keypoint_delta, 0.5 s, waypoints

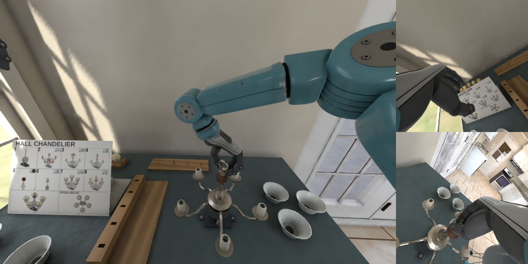R 79 289 312, -6 100 1, 99 6 -13, 10, tips 30 37 122, 22 58 124, 3 65 125. L -406 -1 275, 0 100 0, 18 0 -98, 50, tips 15 -14 125, 21 -79 125, 4 -80 126. Base. Head -11 27. Camera 548, 0 46 89, 100 0 0

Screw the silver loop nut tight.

R500500497461496504535502495t484480503i499518502m501511500 L500500499501499495499499504t500500500i500500500m500500500 B500500500
